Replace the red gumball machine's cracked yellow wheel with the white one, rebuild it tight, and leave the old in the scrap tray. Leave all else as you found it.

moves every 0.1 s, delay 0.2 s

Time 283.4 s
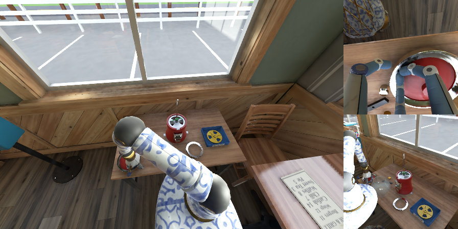C549 R433715319500600500413500549014t500469641i506502633m493502633e464579301 E493549

Rm504500499
Ri496499498
hold
R500500500
hold
R501500500
R503500499
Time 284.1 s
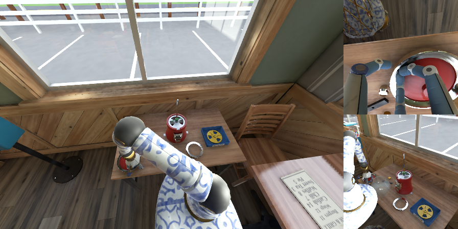C549 R433715319500600500413500549013t500469641i506502633m494502632e464579301 E493549

R504500498
hold
hold
Rt500496501
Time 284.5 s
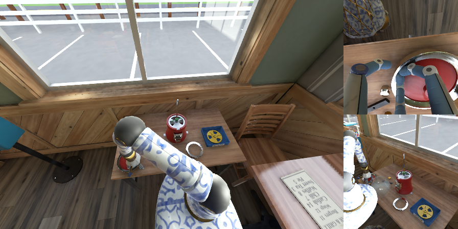C549 R434715319500600500413500549013t500469641i506502633m494502632e464579301 E493549

Rt500502500
Rt500520499
Rt500520499
Rt500520498
Rt500521493
R500500500t500525487
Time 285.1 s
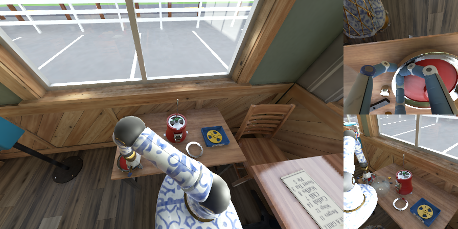C549 R434715319500600500413500549004t500483641i506502633m494502632e464579301 E493549

R500500500t500526484
Rt500526483
Rt500525483
Rt500525482
